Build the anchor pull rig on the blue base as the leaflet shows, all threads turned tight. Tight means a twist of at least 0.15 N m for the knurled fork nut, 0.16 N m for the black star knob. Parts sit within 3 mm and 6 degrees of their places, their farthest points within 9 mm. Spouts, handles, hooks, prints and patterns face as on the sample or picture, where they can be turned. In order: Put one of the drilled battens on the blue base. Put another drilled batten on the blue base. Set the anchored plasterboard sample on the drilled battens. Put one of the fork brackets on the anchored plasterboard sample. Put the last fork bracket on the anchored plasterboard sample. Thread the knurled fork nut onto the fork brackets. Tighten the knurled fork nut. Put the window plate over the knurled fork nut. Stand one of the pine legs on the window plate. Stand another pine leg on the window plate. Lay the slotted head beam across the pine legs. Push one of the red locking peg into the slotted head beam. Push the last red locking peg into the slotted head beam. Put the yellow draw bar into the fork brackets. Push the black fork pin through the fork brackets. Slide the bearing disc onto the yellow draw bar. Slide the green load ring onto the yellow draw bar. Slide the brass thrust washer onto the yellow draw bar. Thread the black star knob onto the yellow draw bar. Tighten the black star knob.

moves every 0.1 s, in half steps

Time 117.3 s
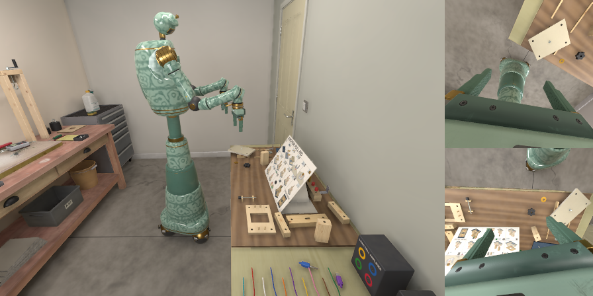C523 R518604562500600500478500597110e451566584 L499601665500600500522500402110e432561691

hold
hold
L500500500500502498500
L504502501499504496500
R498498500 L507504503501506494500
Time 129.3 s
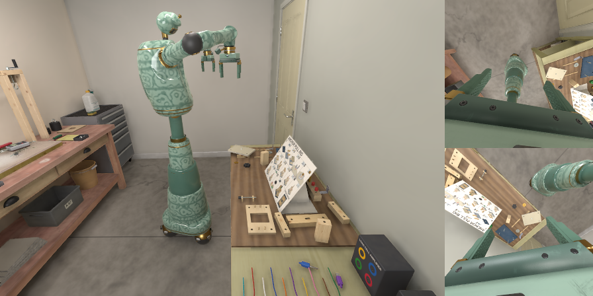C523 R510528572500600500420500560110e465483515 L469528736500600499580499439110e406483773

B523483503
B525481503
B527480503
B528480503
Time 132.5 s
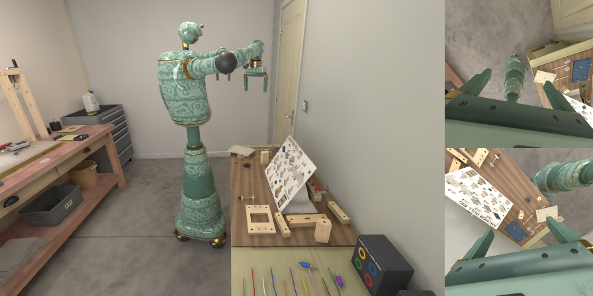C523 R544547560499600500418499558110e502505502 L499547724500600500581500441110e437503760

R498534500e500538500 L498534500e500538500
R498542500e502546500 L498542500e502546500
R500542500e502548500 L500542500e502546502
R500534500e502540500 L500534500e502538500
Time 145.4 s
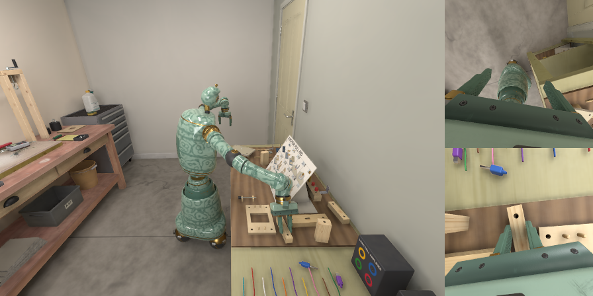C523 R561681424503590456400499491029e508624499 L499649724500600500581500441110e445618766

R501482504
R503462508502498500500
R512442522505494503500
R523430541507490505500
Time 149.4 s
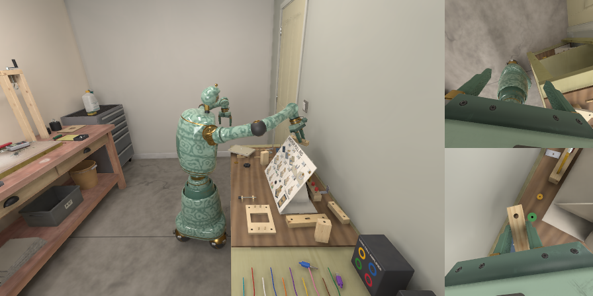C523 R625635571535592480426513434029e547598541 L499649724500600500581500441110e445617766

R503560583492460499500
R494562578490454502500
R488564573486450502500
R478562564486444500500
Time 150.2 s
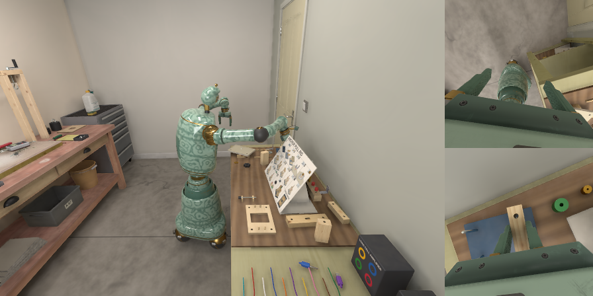C523 R619660598543590492482499402029e551609545 L499649724500600500581500441110e445617766

hold
hold
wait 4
R500498498
hold
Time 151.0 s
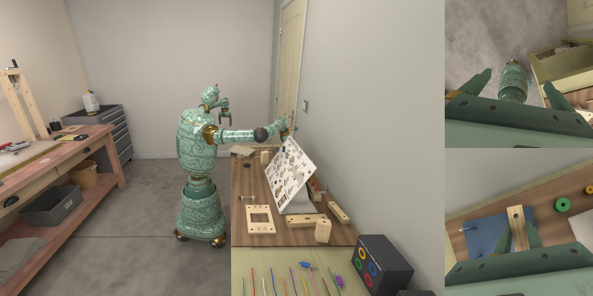C523 R619661598543590492484499401029e551610544 L499649724500600500581500441110e445617766

R498498498
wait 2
R498500500500498500500
R498504500500496502500
R498506498
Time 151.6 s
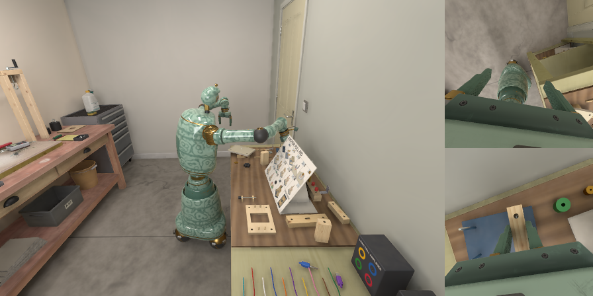C523 R619661598543590492485499401029e550610544 L499649724500600500581500441110e445617766

R500508498
R500508500
R500506500
hold
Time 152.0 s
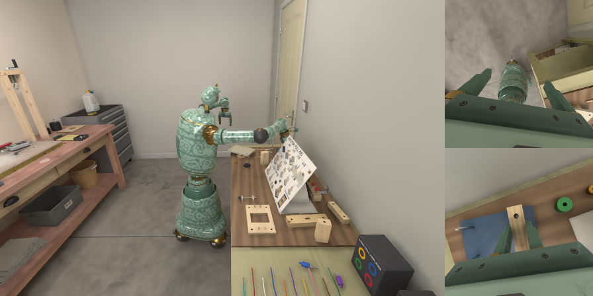C523 R619663597543590493485499401029e550611544 L499649724500600500581500441110e445617766

R498500500
hold
hold
R500514500
R500530500
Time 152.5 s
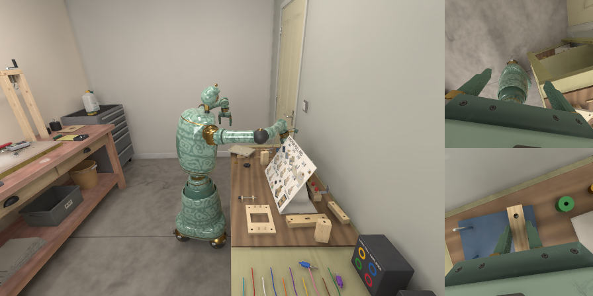C523 R619666598543590492485499401029e551612544 L499649724500600500581500441110e445617766

R500538500
R500538500
R498536498
R498532498
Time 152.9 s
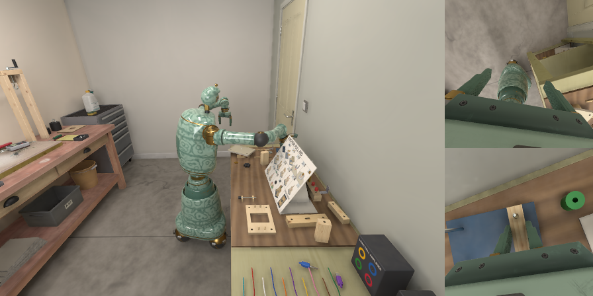C523 R619674598543590493485499401029e551616544 L499649724500600500581500441110e445617766

R500522500
R500512500
hold
hold
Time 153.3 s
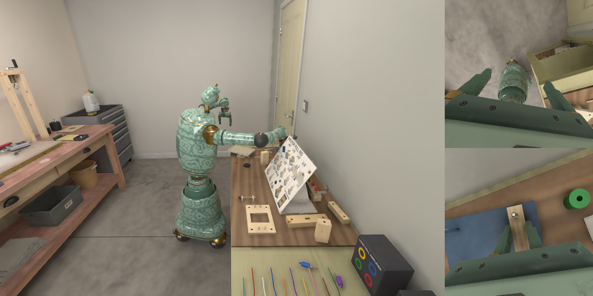C523 R619677598543590493485499401029e551618544 L499649724500600500581500441110e445617766

hold
R500502500500500500513
hold
hold
hold
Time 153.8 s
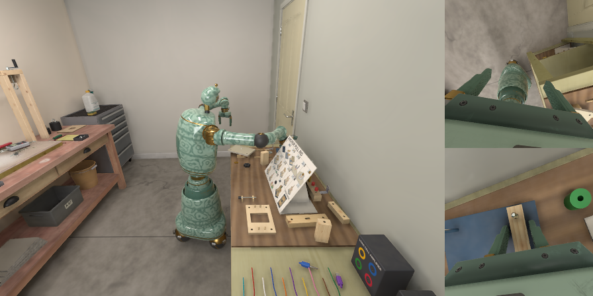C523 R619677598543590493485499401042e551618545 L499649724500600500581500441110e445617766

hold
hold
R498488498
R498470498
R498452500
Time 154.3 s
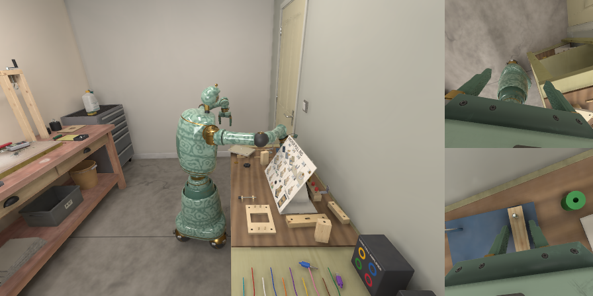C523 R619673597543590493485499401042e551617544 L499649724500600500581500441110e445617766

R498438500
R489430496500500502500
R476426490501500506500
R452426479501500508500
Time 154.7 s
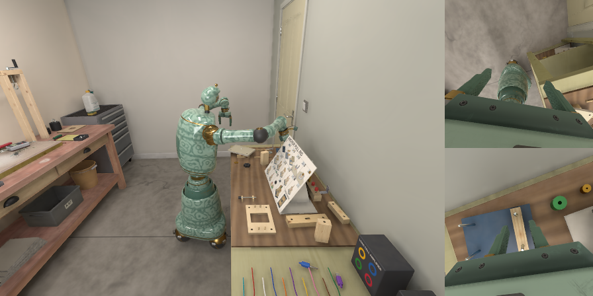C523 R615657596541591493485499401042e550609542 L499649724500600499581500441110e445617766

R426432466502500512500
R408436458503500516500
R404438457503500516500
R402438459503500516500
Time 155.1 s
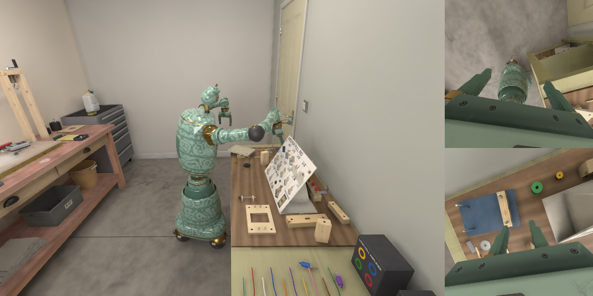C523 R596643587532595495486499401042e542601529 L499649724500600499581500441110e445617766

R402438459503500518500
R408442458503500518500
R417448461503500516500
R430456471502500514500
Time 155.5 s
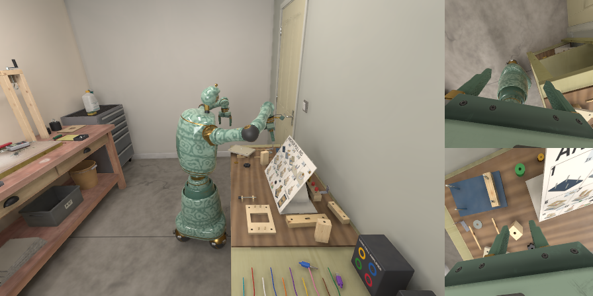C523 R577631578522598497486500401042e532596519 L499649724500600499581500441110e445617766

R450468480502500510500
R472482488
R489494494
hold
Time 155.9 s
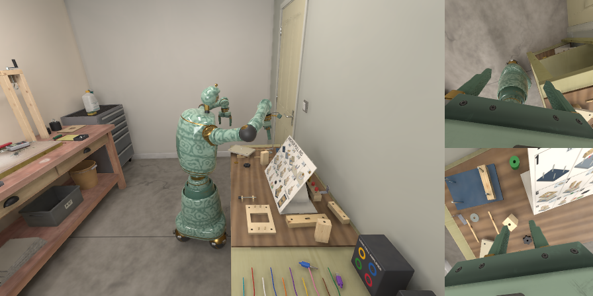C523 R572628576519598497486500401042e528595516 L499649724500600500581500441110e445617766

R500500500500500502500
hold
hold
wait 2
B499497500
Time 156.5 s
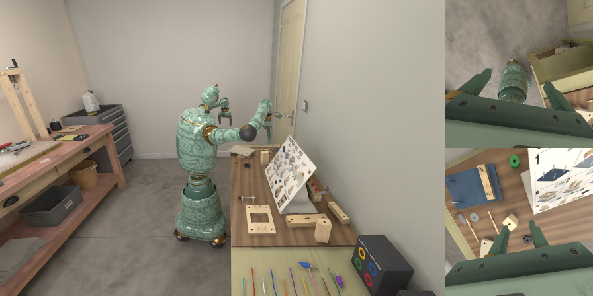C523 R572628576518598498486500401042e529595516 L499649724500600500581500441110e445617766

B498492500
B496485500
R499500496500500500500 B494479500
B493474500
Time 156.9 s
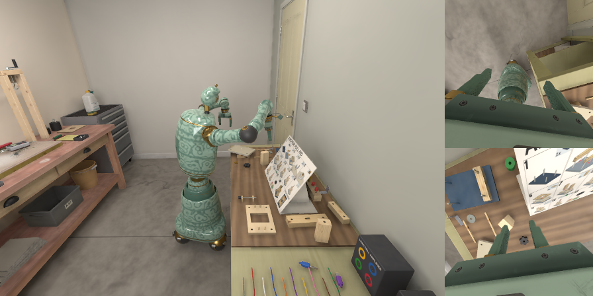C523 R572628570518598497486500401042e528595510 L499649718500600499581500441110e445617760

B491470500
B490465500
B489460500
B488456500
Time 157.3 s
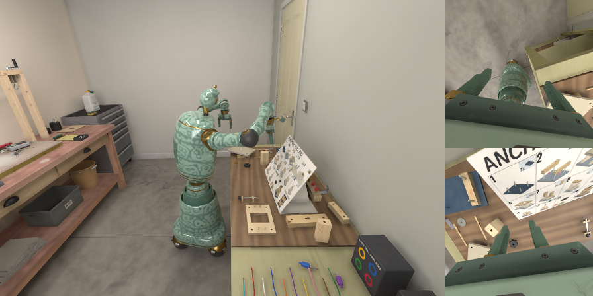C523 R571628556518598497486500401042e528595494 L499649704500600499581500441110e444617744

B487453500
B486451500
B485449500
B485447499
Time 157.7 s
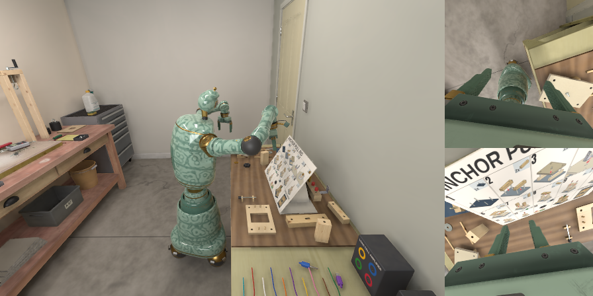C523 R571628534518598497486500401042e527595471 L498649682500600499581500441110e444617721

B485446499
B485446500
B485447500
R498498500 B486449500
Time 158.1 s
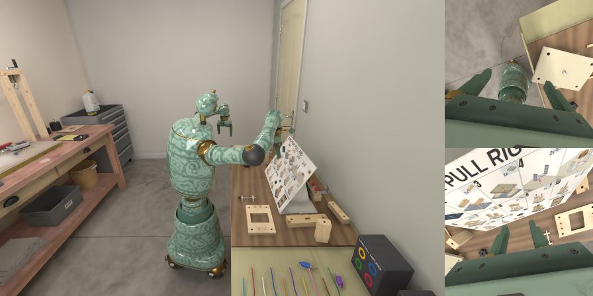C523 R570628506518598497486500401042e526595446 L497649654500600500581500441110e443617696

B486451500
B487453500
B488455500
B489459500
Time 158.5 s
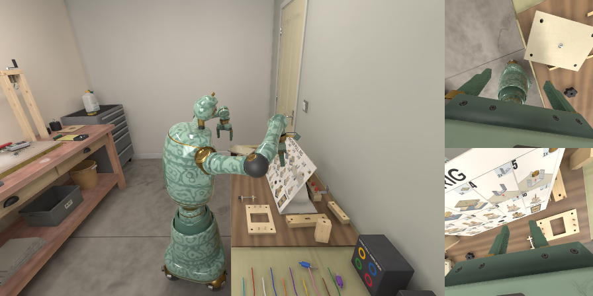C523 R569628484518598497486500401042e526595424 L497649632500600500581500441110e443617674

B490464500
B491469500
B492474500
B494479500
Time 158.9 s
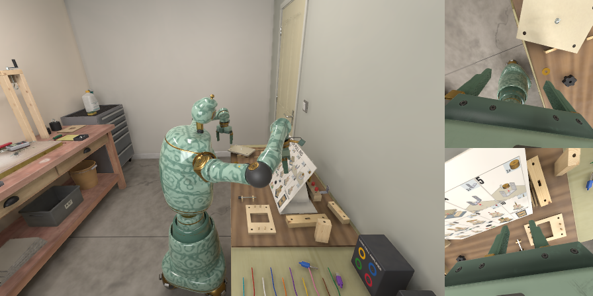C523 R569628469518598497486500401042e525595409 L496649617500600500581500441110e442617659

B496484500
B497490500
hold
hold
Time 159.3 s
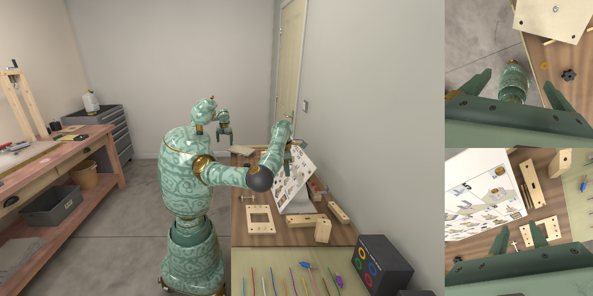C523 R569628464518598497486500401042e525595404 L496649612500600500581500441110e442617654

hold
hold
hold
hold
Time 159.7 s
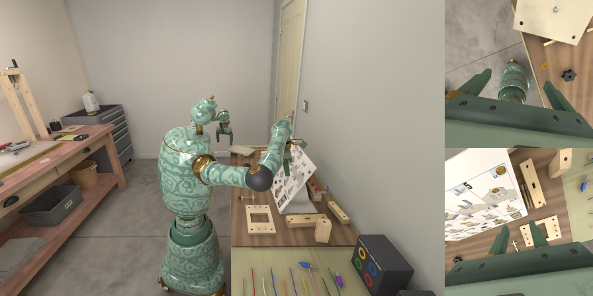C523 R569628464518598497486500401042e525595404 L496649612500600500581500441110e442617655

hold
R500500500 L500500500
R500512500e506518501 L500510500e502512502
R502530500e514542502 L500528500e504532501
R504544501500500502500e520560499 L502542500500500502500e509546505
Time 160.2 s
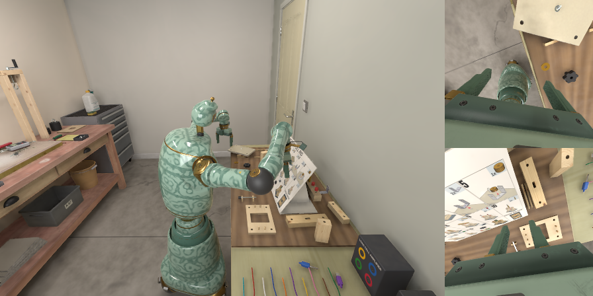C523 R568630464518598497486500401042e527600404 L496651612500600500581500441110e442621655

R502550500e518562499 L502550500e505544503
R498548498e516558497 L500548500e499538504
R496538499e514552498 L498540500e496536503
R496526499e512542500 L496526499500500498500e500536502
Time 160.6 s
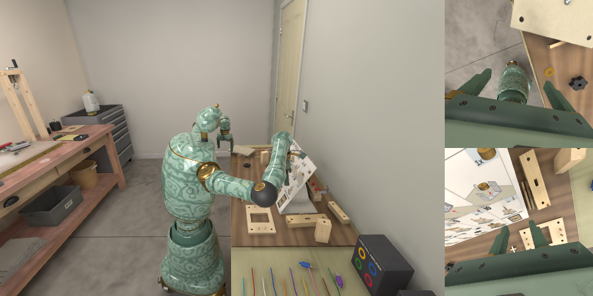C523 R569641464517598498486500401042e530613404 L497662612499600500581500441110e443630656

R496508499500500498500e508524501 Le500524502
Re504510501
R496496501
hold
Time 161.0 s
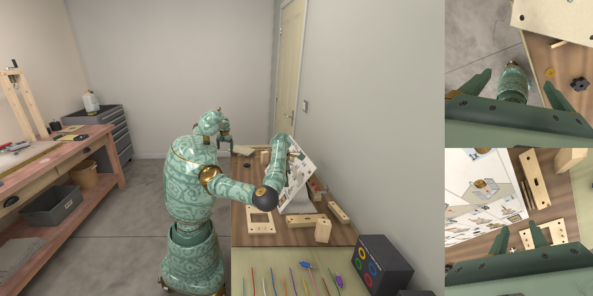C523 R568642464518598498486500401042e531616404 L496664612500600500581500441110e443633656

hold
L498500500 E502500
E518500
E548500
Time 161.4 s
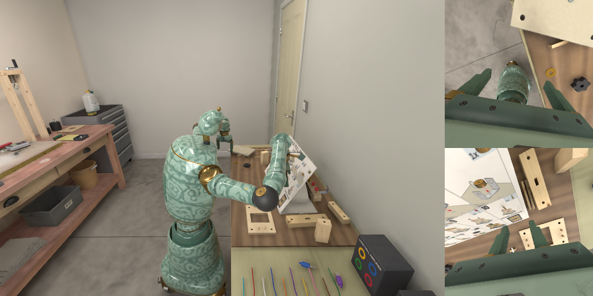C523 R568643464518598497486500401042e531616404 L496664612500600500581500441110e443633656

E580500
E602500
E606500
E590500
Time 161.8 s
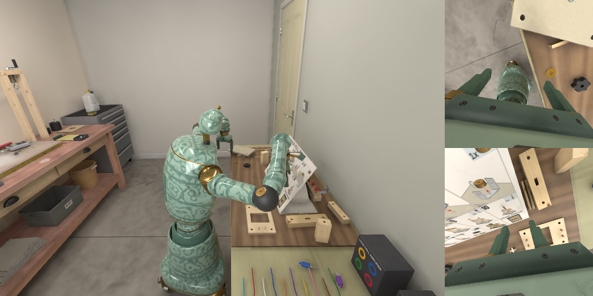C523 R569643464518598497486500401042e531616404 L496664612500600500581500441110e443633656

E558500
hold
hold
hold
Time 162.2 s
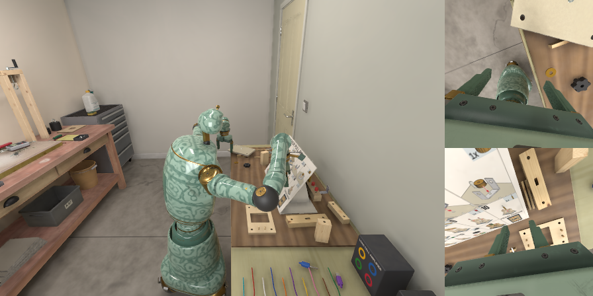C523 R569643464518598497486500401042e531616404 L496664612500600499581500441110e443633656

hold
hold
hold
R506482501502504501506
R517460501504508502500
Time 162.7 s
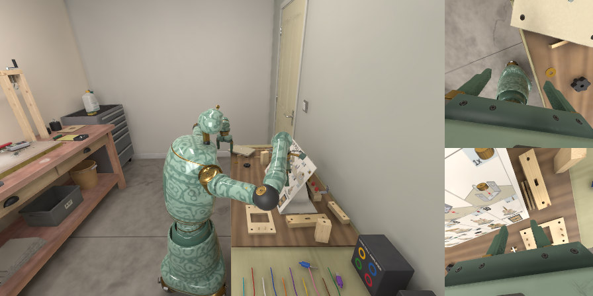C523 R570640464517598498484501401048e532615404 L496664612500600500581500441110e443633656

R529436505508512502500
R539418506512518503500
R548406505513522504500
R555402506514526502500
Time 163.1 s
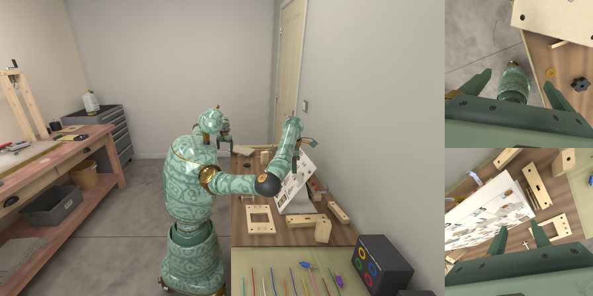C523 R579621466514599505469509405048e534606411 L496664612500600500581500441110e443633656

R564404504516530503500e507432554
R574412502518536504500
R588436496520546505500
R600468490522552506500
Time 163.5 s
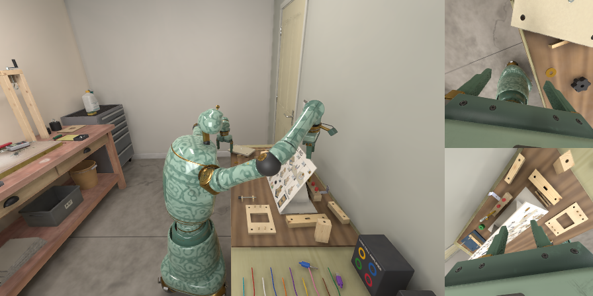C523 R597605466513598515442519421048e537593425 L496664612500600500581500441110e443633656

R599516483522552506500
R590558479520550505500
R576586475516546503500
R563600475512540503500
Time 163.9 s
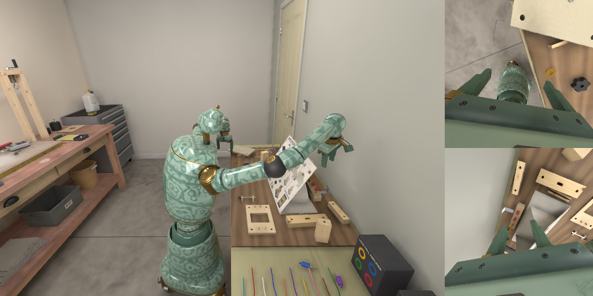C523 R615618462515596523417525450048e545600433 L496664612500600500581500441110e443633656

R551606476510536503500
R544608477508532502500
R541610475506528501500
R535610477506526501500
